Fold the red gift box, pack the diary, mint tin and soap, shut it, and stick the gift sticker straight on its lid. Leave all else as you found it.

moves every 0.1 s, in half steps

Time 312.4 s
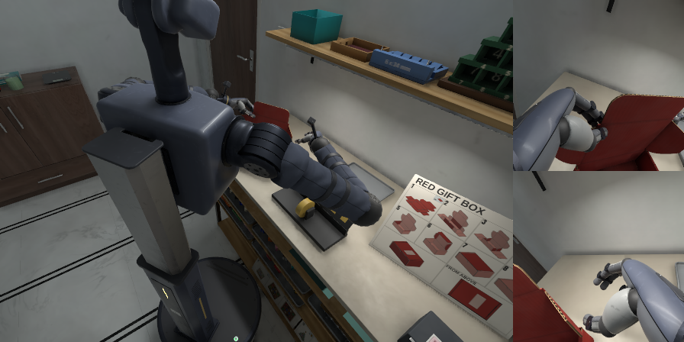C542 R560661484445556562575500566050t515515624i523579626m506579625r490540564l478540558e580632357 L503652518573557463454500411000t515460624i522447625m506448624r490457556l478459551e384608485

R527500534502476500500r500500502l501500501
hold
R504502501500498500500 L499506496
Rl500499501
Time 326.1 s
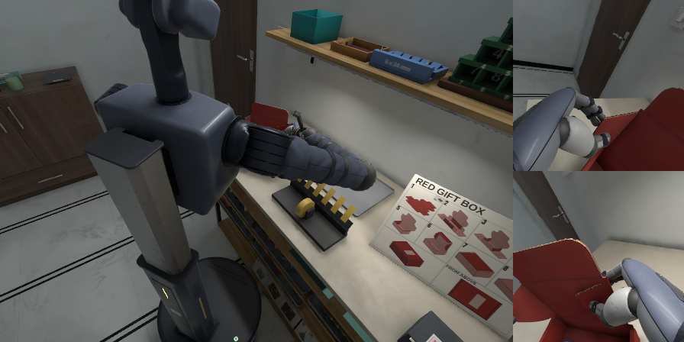C542 R535662499426553541548500588002t514536623i523554625m509554624r489543556l478542551e582624382 L484661509575553539546500411024t516472624i522432625m507433625r490458558l478459552e390661443

Rm496485491 L445500555497566505500i501485500m499483500r500502506l500501504e356402568
L461500566499566504500m499491501r500500504l500500502e386384580
L478500568499560504500r500499503l500500502e427384582
Rt505529487m499483490 L497500563498548502500r500500502e471402575
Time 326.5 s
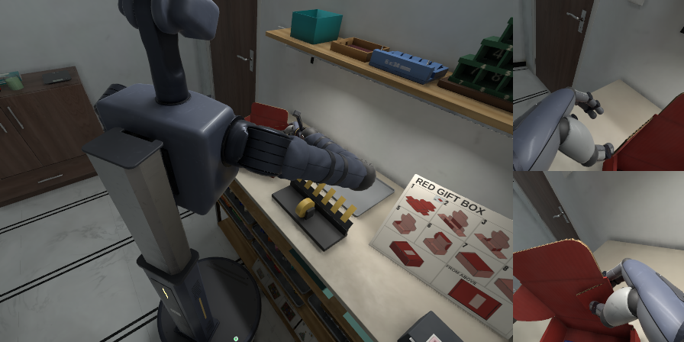C542 R535662499426553541548500588002t514536623i523554625m506554624r489543556l478542551e582624383 L478662519583556505506500400049t515485624i523421625m506420625r490459563l478460556e367639459

L514500556498540500500r500500502
L519502550500536500500r500500502l501500502
L510498537502522500500
hold
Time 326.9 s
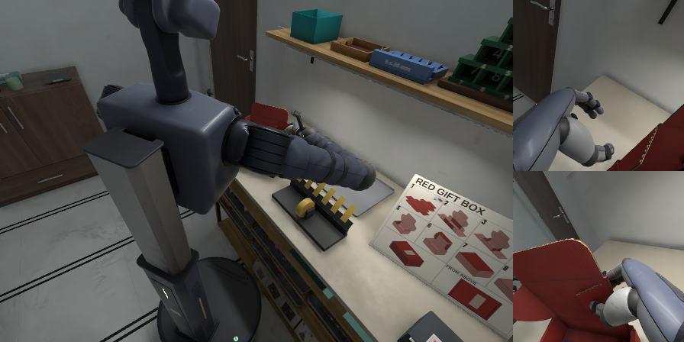C542 R535662499426553541548500588002t514536623i523554625m505553624r489543556l478542551e582624383 L481662528582555485482500402050t515486624i523421625m506420625r490459566l479460559e368623472

Ll500501501
hold
L502502502
hold
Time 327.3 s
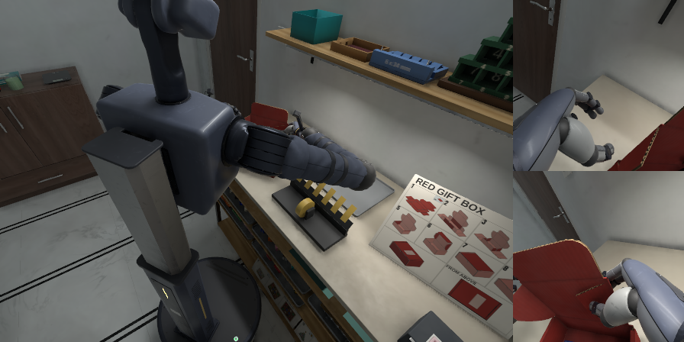C542 R535662499426553541548500588002t514536623i523553625m505553624r489543556l478542551e582623383 L481662528582555485482500402050t515486624i523421625m506420625r490459566l478461560e368623472

L509500493500500498500
L519498475499500494500
L523494466499502494500
L518488469
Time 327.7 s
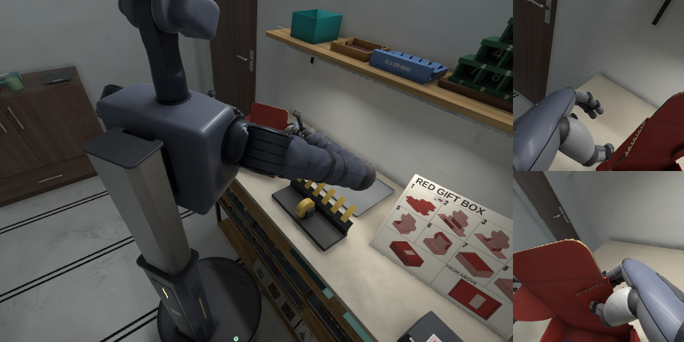C542 R535662499426553541548500588002t514536623i523553625m505553624r489543556l478542551e582623383 L484661523583553484481500402050t515486624i523421625m506420625r490459566l478461560e369626471

L516484473500502498500
L518490471500508500500
L522496470500514500500
L528498472500518500500
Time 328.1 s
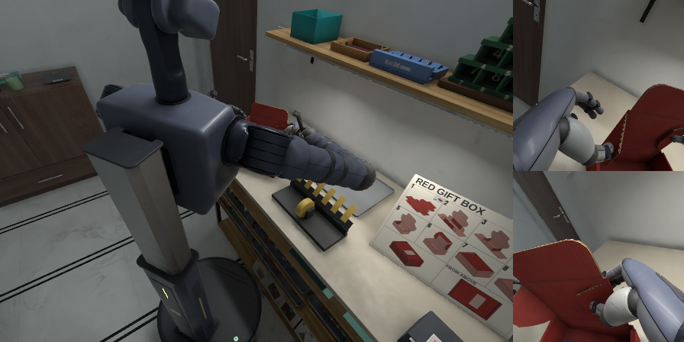C542 R535662499426553541548500588002t514536623i523553625m505553624r489543556l478542551e582623383 L488659517582553478474500403049t515485624i523421625m506420625r490459566l478461560e369626471

L532500473498518500500
L535500479498520500500e523464533
L534500485500518500500t501502500e526458537
L533500491500516500500e529460534
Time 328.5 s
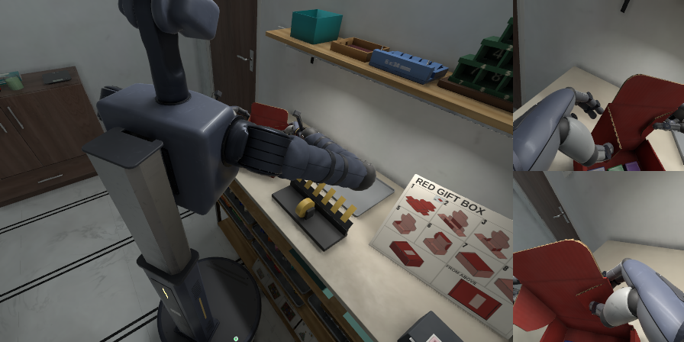C542 R535662499426553541548500588002t514536623i523553625m505553624r489543556l478542551e582624383 L495659512578553467462500408049t514485624i523421625m506420625r490459566l478461560e374620477

L525500492500512500500e524472523
Le512486510
L504500499
Lt501501501
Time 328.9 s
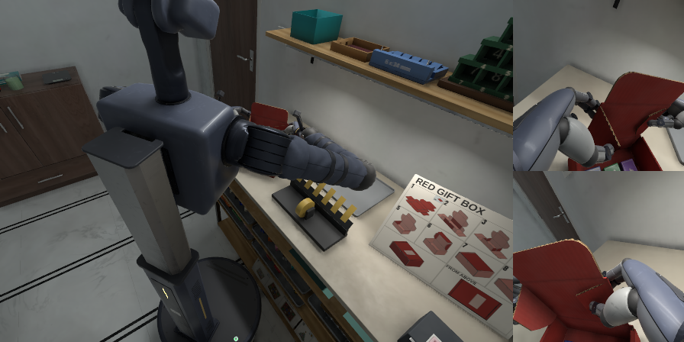C542 R535662499426553541548500588002t514536623i523553625m505553624r489543556l478542551e582623383 L498659511577553464458500409051t514487624i523421625m506420625r490459566l478461560e377616480

Rt506529486i497484492m500483489
L508500499t501491500i500508500m500509500
L519500493t501488500i500512500m500512500
L527498492t501487500m500511500
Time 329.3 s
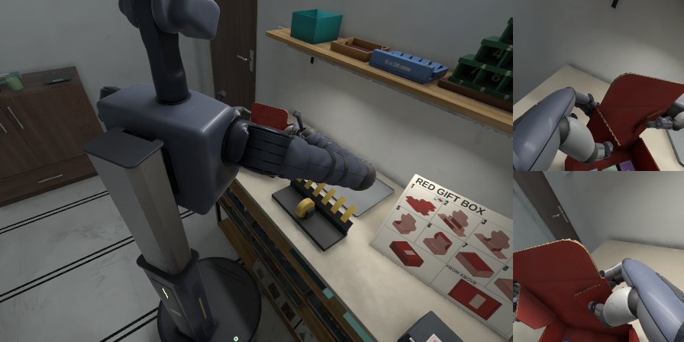C542 R535662499426553541548500588002t516535624i528552624m505552623r489543556l478542551e582623383 L500659511577553464458500409040t514483625i524427625m506427626r490459566l478461560e378617480

L527500494t501497500i501500500m500501500
Rt504530486i492485492m499485490 L526500496t502489497i499504498m500505497r500500499l501500499
L520500499t503480494i499508498m500508496r500500497l501500497
Rt504531486 L512500500t502487497i499506499m500505498
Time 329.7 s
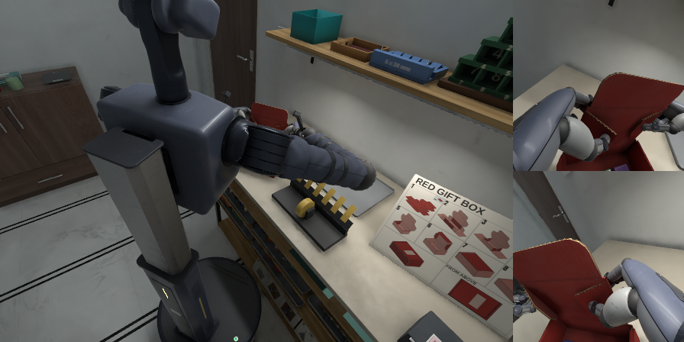C542 R535662499426553541548500588002t515535623i518552624m507553623r489543556l478542551e582623383 L505659510577553464458499409019t515468622i523434624m506435623r490460564l479461558e382621480

Ri502487494 Lt501490498i500507499m500507499r500500497l500500497
Rt504530487m498485491 Lt500494499i499508499m500508499r500500497l500499498
Lt500493498i499509498m500509498
Rt503531486i498486493 Lt500490497i499509498m500509498r500500497l500499498
